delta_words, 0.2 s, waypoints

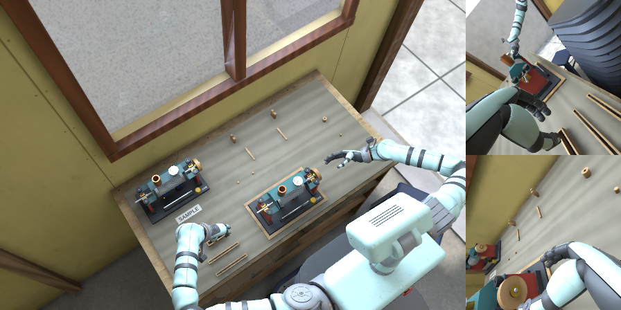R 356 1484 676, -85 -1 -53, -38 70 61, 68, tips 13 -1 104, 20 80 105, 5 80 106. L -83 1475 385, 0 100 0, -85 0 -53, 28, tips 13 -19 105, 20 -60 106, 5 -60 105. Base. Camera 1609, -2 90 44, 100 3 0

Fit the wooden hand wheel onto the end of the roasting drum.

done
